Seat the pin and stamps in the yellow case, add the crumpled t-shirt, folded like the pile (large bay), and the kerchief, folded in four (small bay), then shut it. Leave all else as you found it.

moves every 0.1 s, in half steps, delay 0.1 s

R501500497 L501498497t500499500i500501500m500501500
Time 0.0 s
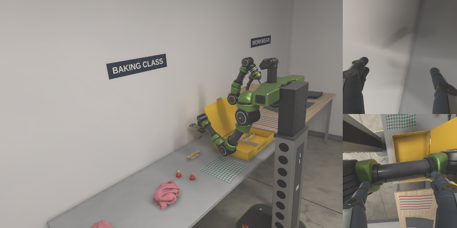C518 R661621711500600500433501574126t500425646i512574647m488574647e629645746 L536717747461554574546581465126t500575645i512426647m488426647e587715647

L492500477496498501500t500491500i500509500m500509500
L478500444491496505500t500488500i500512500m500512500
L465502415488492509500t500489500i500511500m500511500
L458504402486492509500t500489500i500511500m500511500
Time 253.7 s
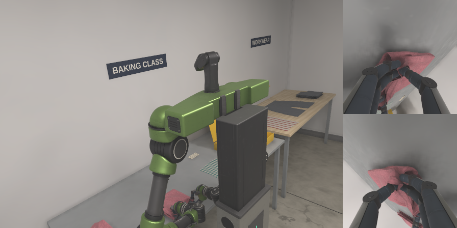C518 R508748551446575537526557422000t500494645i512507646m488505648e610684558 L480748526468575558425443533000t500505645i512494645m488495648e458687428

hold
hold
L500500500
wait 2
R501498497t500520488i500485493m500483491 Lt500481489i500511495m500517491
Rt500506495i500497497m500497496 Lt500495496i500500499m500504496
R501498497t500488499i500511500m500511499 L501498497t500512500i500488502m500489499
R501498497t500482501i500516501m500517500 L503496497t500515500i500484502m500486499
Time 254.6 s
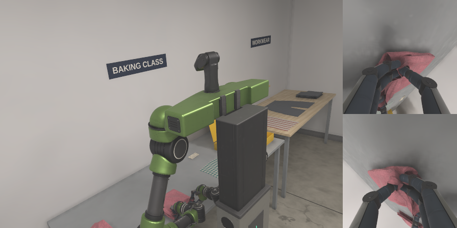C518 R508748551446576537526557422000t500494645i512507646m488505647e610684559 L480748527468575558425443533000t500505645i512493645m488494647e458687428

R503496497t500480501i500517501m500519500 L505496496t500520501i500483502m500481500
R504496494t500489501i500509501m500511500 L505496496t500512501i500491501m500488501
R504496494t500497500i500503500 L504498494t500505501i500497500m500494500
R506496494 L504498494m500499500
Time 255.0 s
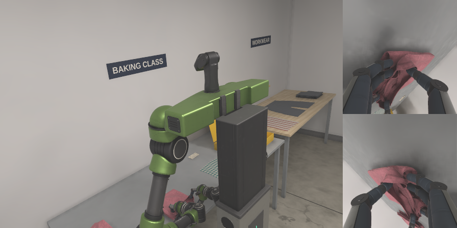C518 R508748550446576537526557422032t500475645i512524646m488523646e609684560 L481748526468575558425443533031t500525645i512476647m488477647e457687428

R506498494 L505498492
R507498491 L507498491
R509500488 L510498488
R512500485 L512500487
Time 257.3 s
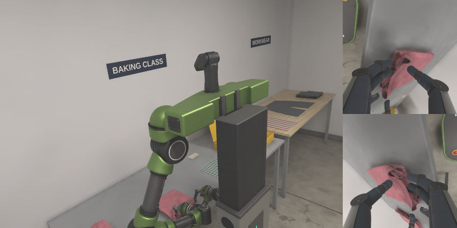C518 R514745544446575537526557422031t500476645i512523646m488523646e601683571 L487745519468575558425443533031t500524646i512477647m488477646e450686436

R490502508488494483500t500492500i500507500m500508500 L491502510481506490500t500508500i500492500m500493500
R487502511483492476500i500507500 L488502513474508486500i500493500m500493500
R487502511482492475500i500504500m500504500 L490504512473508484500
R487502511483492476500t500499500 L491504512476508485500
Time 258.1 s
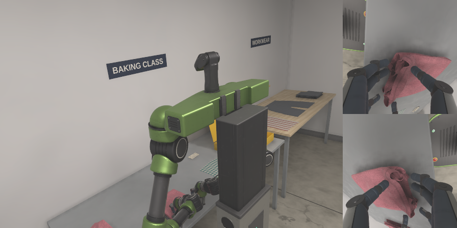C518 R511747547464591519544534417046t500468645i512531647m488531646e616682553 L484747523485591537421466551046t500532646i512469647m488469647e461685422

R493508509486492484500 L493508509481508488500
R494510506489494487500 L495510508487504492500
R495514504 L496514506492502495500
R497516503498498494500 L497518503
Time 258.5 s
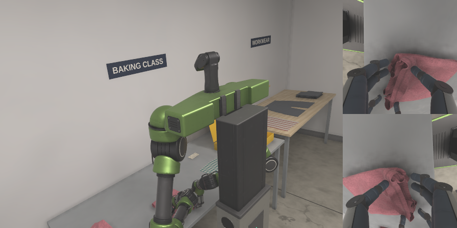C518 R510749548473596510550523416046t500468645i512531647m488531646e617684541 L483749524493596528421477558046t500532646i512469647m488469647e471686419

R497516503 L498518501497502499500
R498514501499500498500 L498516501
R500512500 L500512500498500501500
R500512500 L500510500
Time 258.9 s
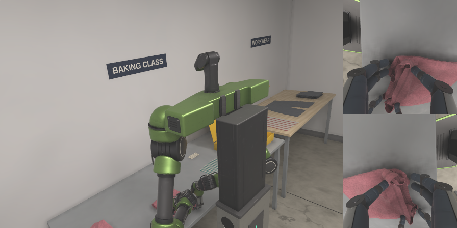C518 R510752548474596509551522417046t500468645i512531647m488531646e616684540 L483752524493596527422478558046t500532646i512469647m488469647e472686419

R500510500 L502508499
L500506500
hold
hold
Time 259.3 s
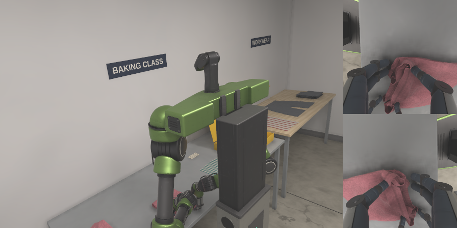C518 R510753548474596509551522417046t500468645i512531647m488531646e616685540 L483753524493596526422479558046t500532646i512469646m488469647e472687420

R500502500t500504500i500496500m500496500 Lt500495500i500504500m500504500
R499502503t500505500i500495500m500495500 L498504501i500505500m500505500
Rt500505500i500495500 Lt500494500m500505500
R497502503t500505500i500495500m500495500 L497504503t500494500i500504500m500505500
Rt500505500i500495500m500495500 Lt500494500i500504501m500505500
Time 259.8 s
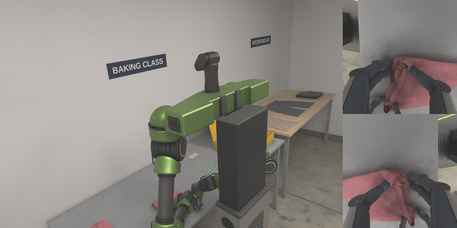C518 R509754549474596509551522417037t500473645i512526646m488527646e616685539 L483753524493596526422479558036t500527646i512474646m488474647e472687420

R496502501t500505500i500495500m500495500 L497504503t500494500i500504501m500505500
Rt500505500i500495500m500495500 Lt500494500i500504501m500505500
R499502503t500505500i500495500m500495500 L496504501t500494500i500505500m500505500
R499502503t500505500i500495500m500495500 L496504501t500494499i500505500m500505500
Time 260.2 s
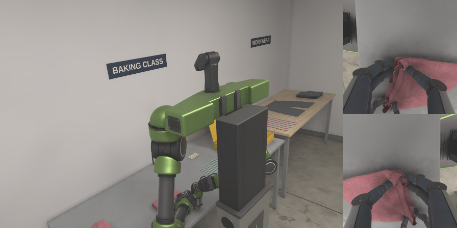C518 R509754549474596509551522417027t500477645i512521646m488522646e615685539 L483754525493596526422479558026t500521646i512479646m488479647e473687420

R497502503t500505500i500495500m500495500 L496504501t500494499i500505500m500505500
R497502503t500505500i500495500m500495500 L496504501t500494500i500504501m500505500
Rt500505500i500495500m500495500 L498504501t500495500i500504501m500505500
Rt500505500i500495500m500495500 L498504501t500495500i500504500m500506500
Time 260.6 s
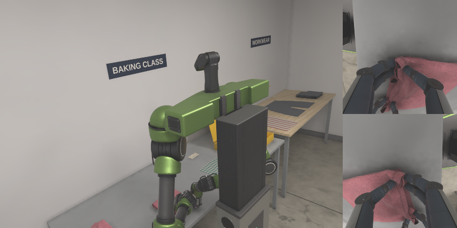C518 R509754549474596509551522417016t500483646i512516647m488516647e615685538 L482754525493596526422479558014t500515646i512484646m488483647e474687420

R500502500t500506500i500495500m500495500 Lt500494500i500505500m500506500
Rt500506500i500495500m500494500 Lt500494500i500505500m500506500
Rt500506500i500494500m500494500 Lt500499499i500505500m500507499
Rt500502499i500494499m500494499 Li500506500m500507499
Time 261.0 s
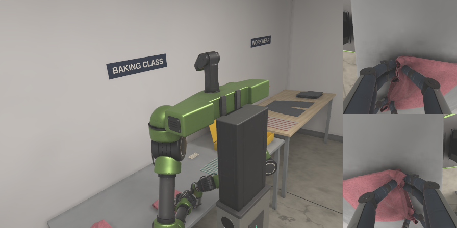C518 R508754550474596509551522417007t500487646i512511647m488510647e615685538 L482754526493596527422478558007t500512647i512488647m488488648e474687420

Ri500493499m500494500 Li500507499m500508499
Ri500492499m500494500 Lt500498499i500507499m500507499
Rm500495500 Lt500498499i500507499m500508499
Ri500492499m500494499 Li500507499
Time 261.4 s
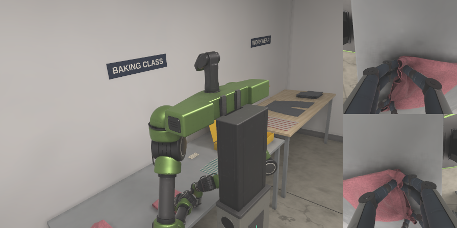C518 R509754550474596509551522417003t500486646i512508648m488506647e615685538 L482754525493596527422478558005t500515646i512492647m488493648e474687420

Rt500511496i500492496m500493497 Li500503499m500504498
Rt500520491i500485492m500487493 Lt500487495i500508496m500510495
Rt500527486i500481489m500482490 Lt500479490i500515492m500516491
Lt500473486i500519489m500520489
R500498500m500482490 L499498498500500500500t500474487i500518490
R498490501501500502500 L497490499503500501500
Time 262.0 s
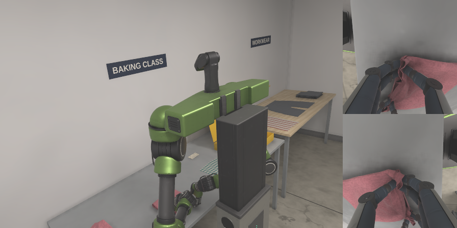C518 R508754550474596509551522417000t500487646i512505647m488503647e615685538 L482754526493596527422478558002t500514646i512496646m488495647e474687420

R499482503501500504500 L498482501504500501500
R497474503 L496474501
R495468504 L497468503
R494462506 L494462506
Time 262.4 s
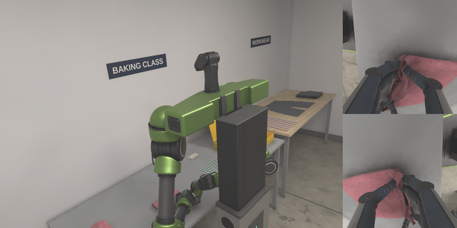C518 R508751550473596510550523417000t500487646i512505647m488503647e616685538 L481751526493596528422477558002t500514646i512496646m488496647e473687419

R493458509 L493460509
R491456512 L491456512
R493464509 L493464509
L496476506
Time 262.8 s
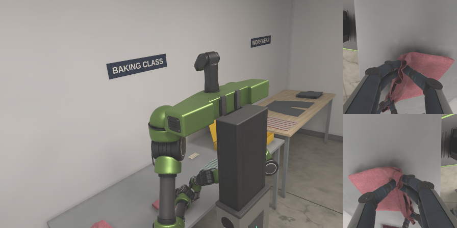C518 R507744552473596510550523417000t500487646i512505647m488503647e616685536 L480744527493596528422477558002t500514646i512496646m488496647e475687419

hold
R500498500
R500498500
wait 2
R495484504503502503500 L495486504501500504500
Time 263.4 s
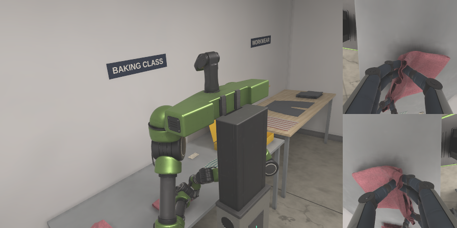C518 R506742552473596510550523417000t500487646i512505647m488503647e616685535 L480742528493596528422477558002t500514646i512496646m488496647e476687419

R491468510 L491470510504498505500
R486456514503502503500 L486456516
R485452518 L485450516
R483448519 L482448519
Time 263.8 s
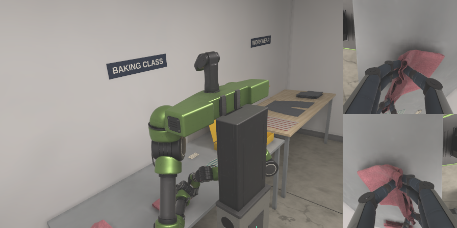C518 R505736554471595512549525416000t500487646i512505647m488503647e615685534 L478737530491595530422475557002t500514646i512496646m488496647e477687420

R480446522 L480446520
R479444525 L479444525
R479446525 L479446525
R485462518 L483462517
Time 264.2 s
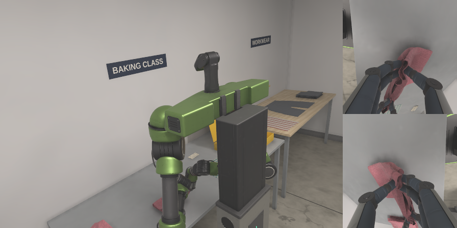C518 R501727558471595512549525416000t500487646i512505647m488503647e610688530 L474727534491595530422474557002t500514646i512496646m488496647e482689423

hold
L498494501
R500498500
hold
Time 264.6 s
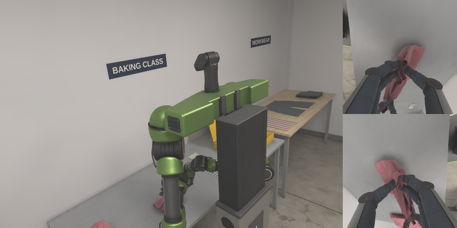C518 R500724560471595512549525416000t500487646i512505647m488503647e609688529 L473724535491595530422474557002t500514646i512496646m488496647e483690424

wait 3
R491480510501502504500 L491480510504498501500
R482460519502504506500 L482460519507496502500
R472444529502504506500 L473444531
R469440532 L470440534
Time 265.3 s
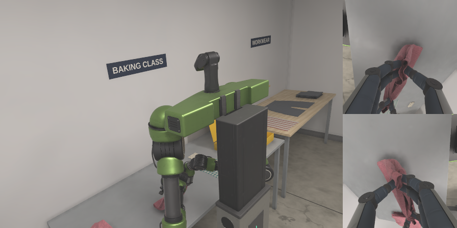C518 R498721561470595513548526416000t500487646i512505647m488503647e607689529 L472721537490594531421473555002t500514646i512496646m488496647e483690425

R470440534 L468440535
R470442534 L468442535
R473448531 L471448532
R478458527 L475458526
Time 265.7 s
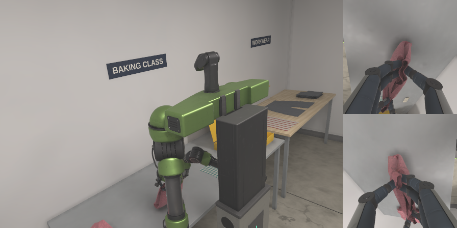C518 R493710567469594513547527416000t500487646i512505647m488503647e597693527 L466711543490594532421472554002t500514646i512496646m488496647e487693434

R485474516 L485474516
L494488506
R498496501
R502498499
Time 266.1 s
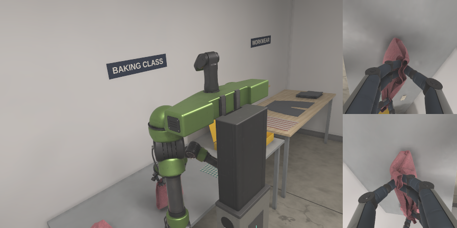C518 R489705571469594513547527416000t500487646i512505647m488503647e589695528 L462705547490594532421472554002t500514646i512496646m488496647e488695441

hold
hold
hold
hold
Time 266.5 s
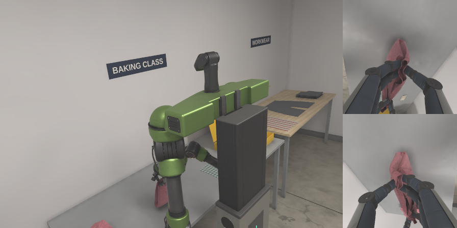C518 R489705571469594513546527416000t500487646i512505647m488503647e589695528 L463705546489594532421472554002t500514646i512496646m488496647e488695441

R501496497 L501496497
R501486497e502486499 L501484497e500486500
R502468499e502470499 L501468497e500470500
R502452499e500454500 L502452499e501456502
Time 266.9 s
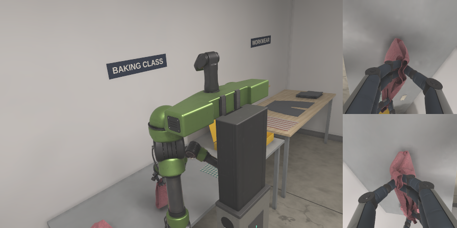C518 R489704571469594513546527416000t500487646i512505647m488503647e589693528 L463704546489594532421472554002t500514646i512496646m488496647e488693441

R502438499e496450501 L502440499e500450506
R501438497e496448501 L502436499e500448506
R501440497e498448501 L501438497e499448504
R501446497e502448499 L501446497e500448500
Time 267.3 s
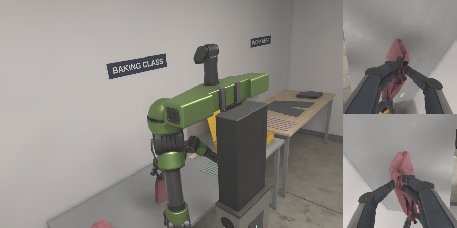C518 R489695571469594513546527416000t500487646i512505647m488503647e589686528 L463695546489594532421472554002t500514646i512496646m488496647e488687442

R502448499e502448499 L501448497e500448500
R502448499e502448499 L500448500e500448500
R502448499e502448499 L500448500e500448500
R499452498e504448499 L502454499e501448497
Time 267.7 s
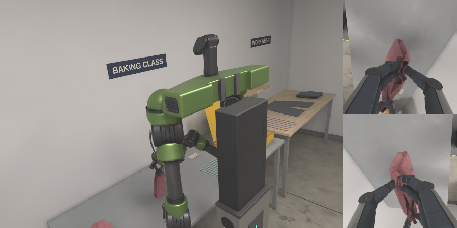C518 R489684571469594513546527416000t500487646i512505647m488503647e589675528 L463684546489594532421472554002t500514646i512496646m488496647e488675442

R499464498e508450497 L501464497e501450491
hold
hold
R502498499
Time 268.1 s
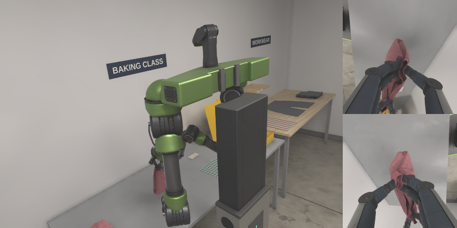C518 R489679571469594513547527416000t500487646i512505647m488503647e590668528 L463679546489594532421472554002t500514646i512496646m488496647e488669441

hold
hold
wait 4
R501490497e502490499 L502490499e500490500
R501474497e502476499 L502474499e500476500
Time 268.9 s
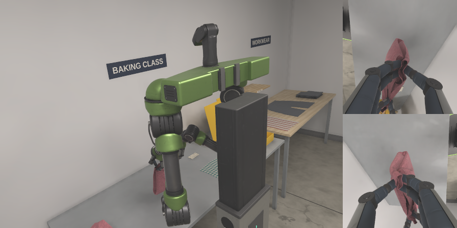C518 R489679571469594513546527416000t500487646i512505647m488503647e589669528 L463679546489594532421472554002t500514646i512496646m488496647e488669441

R501460497e502460499 L502460499e500462500
R502456499e502456499 L501458497e500458500
R502466499e502466499 L501468497e500466500
hold
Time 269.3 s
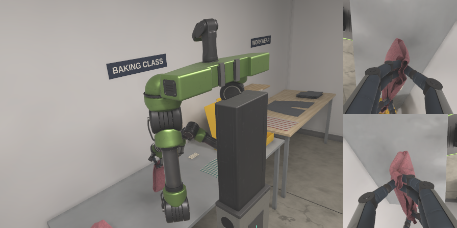C518 R489673571469594513546527416000t500487646i512505647m488503647e590662528 L463673546489594532421472554002t500514646i512496646m488496647e488662441

hold
hold
hold
hold
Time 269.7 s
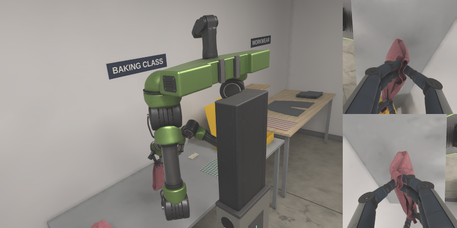C518 R489671571469594513546527416000t500487646i512505647m488503647e590661528 L463672546489594532421472554002t500514646i512496646m488496647e488661441

B501495500
B503483501
B505469503
B507457504
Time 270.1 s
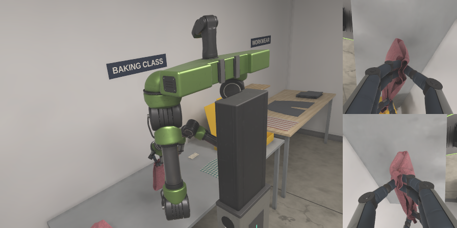C518 R491671573469594514547528416000t500487646i512505647m488503647e594661533 L464672548490594533421472554002t500514646i512496646m488496647e492661446

R513502512 B509449504
B509446504
B509449504
L495498493 B507457504
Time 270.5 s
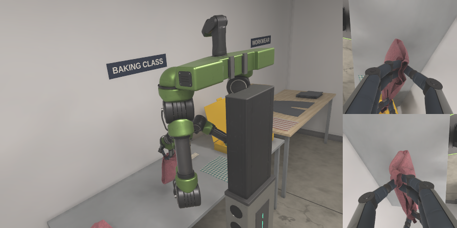C518 R504671589469594513547527416000t500487646i512505647m488503647e604661547 L477672565489594532420472553002t500514646i512496646m488496647e503661459

B505468503
B503483501
B501495500
B500497500
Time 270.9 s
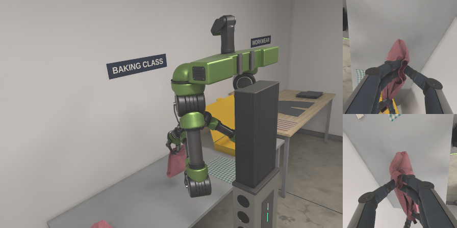C518 R512672601468594512548527417000t500487646i512505647m488503647e612661559 L486671576488594532420472553002t500514646i512496646m488496647e513661470

B499491500
B500484500
B500477500
B500471500
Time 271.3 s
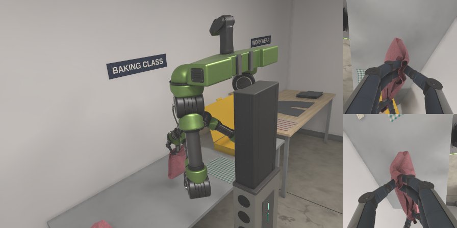C518 R514671601469594513548527417000t500487646i512505647m488503647e617661563 L488672576489594533420472553002t500514646i512496646m488496647e517661474

B500467500
B500463500
B500459500
B500455500
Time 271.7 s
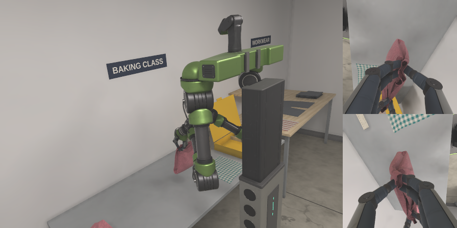C518 R526671613469594513548527417000t500487646i512505647m488503647e629661574 L500671588489594532420472553002t500514646i512496646m488496647e529661485

B500451499
B500447499
B500443500
B500440500
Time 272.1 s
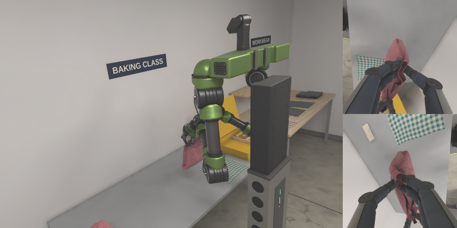C518 R539671625469594513548527417000t500487646i512505647m488503647e641661585 L513672600489594532420472553002t500514646i512496646m488496647e541661496

B500437500
B500435499
B500434499
B500433500
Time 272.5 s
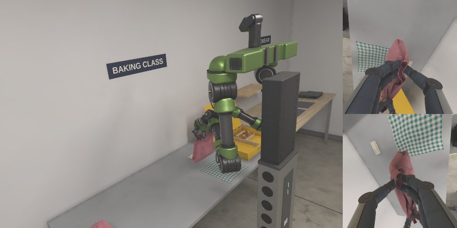C518 R562671646469594513548527417000t500487646i512505647m488503647e666661608 L536671622489594532420472553002t500514646i512496646m488496647e566661519

B500432500
B500431500
B500431499
B500432499
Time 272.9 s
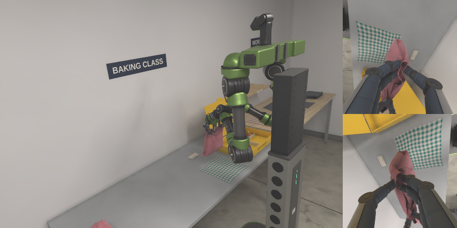C518 R584671666469594513548527417000t500487646i512505647m488503647e688661628 L558671642489594532420472553002t500514646i512496646m488496647e588661540

B500433500
B500434500
B500436500
B500438499
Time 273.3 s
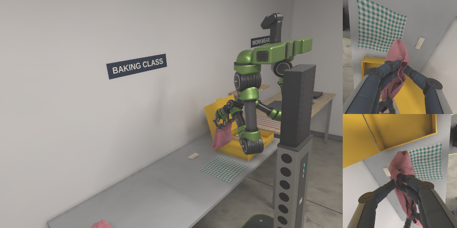C518 R606671686469594513548527416000t500487646i512505647m488503647e709661647 L580671662489594532420472553002t500514646i512496646m488496647e609661559

B500441499
B500444500
B500448500
B500452500
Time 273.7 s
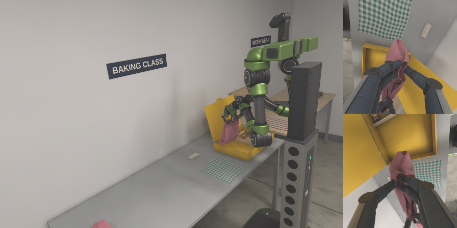C518 R625671704469594513548527416000t500487646i512505647m488503647e728661664 L599671679489594532420472553002t500514646i512496646m488496647e627661576

B500456500
B500460500
B500464499
B500469499
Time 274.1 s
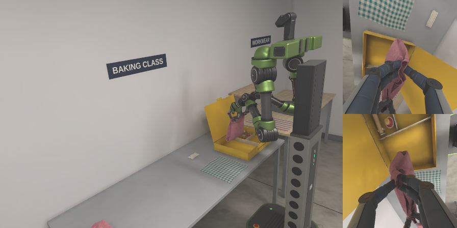C518 R639671716469594513548527416000t500487646i512505647m488503647e741661675 L613671691489594532420472553002t500514646i512496646m488496647e640661588

B500475500
B500481500
B500486500
B500491500
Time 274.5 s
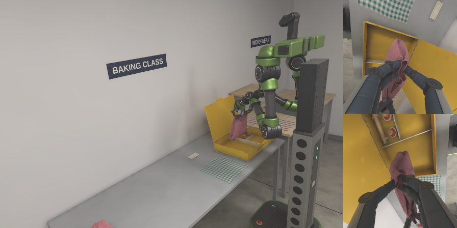C518 R646671723469594513548527416000t500487646i512505647m488503647e746661681 L620671698489594532420472553002t500514646i512496646m488496647e646661593

hold
hold
hold
hold
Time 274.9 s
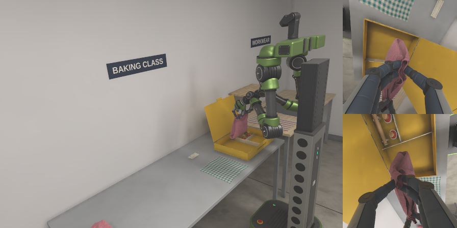C518 R647671724469594513548527416000t500487646i512505647m488503647e748661682 L621671699489594532420472553002t500514646i512496646m488496647e648661594

hold
hold
hold
hold
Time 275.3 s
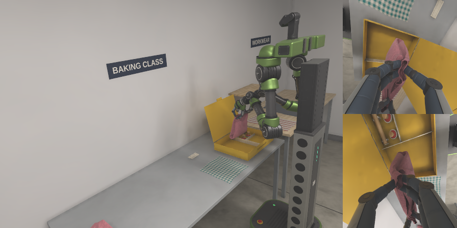C518 R647671724469594513548527416000t500487646i512505647m488503647e748661682 L621671699489594532420472553002t500514646i512496646m488496647e648661594

R512506487500502500500 L511506490500502500500
R525514476499504498500 L523514481499504498500
R536522466 L531522469497504497500
R540526462497500497500 L535524462497502497500
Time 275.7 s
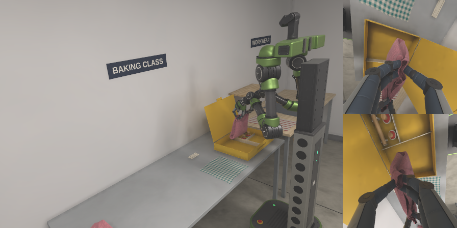C518 R649672722469594513547527416000t500487646i512505647m488503647e751660682 L622673698490594532421473554002t500514646i512496646m488496647e647661592

R540530458 L538528459497502497500
R538532459494498496500 L538532459496502495500
R537536457 L536538457496502495500
R536540459494500496500 L536540457494502496500
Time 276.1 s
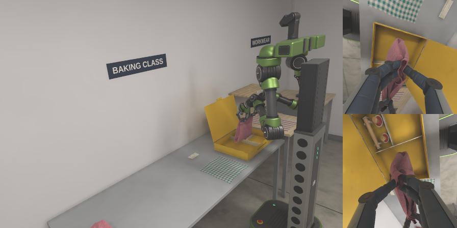C518 R657678715471595511548524415000t500487646i512505647m488503647e763656683 L630678690492595530421476556002t500514646i512496646m488496647e645658582

R534542460496500495500 L534542460494502496500
R533542462496498495500 L533542462
R530542466496498495500 L530542466496500495500
R528542471494498496500 L527542469494500496500
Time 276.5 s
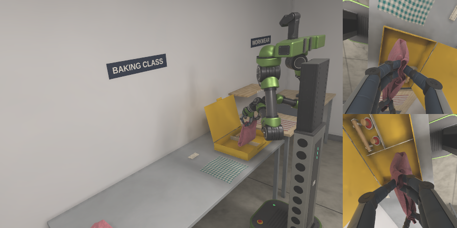C518 R663686708474596508549521415000t500487646i512505647m488503647e771653687 L636686684495596527421479557002t500514646i512496646m488496647e640655574

R523540475494500496500 L523540475494500496500
R518538479494500496500 L520538480494502496500
R515534484 L515534484
R512530487 L512530485
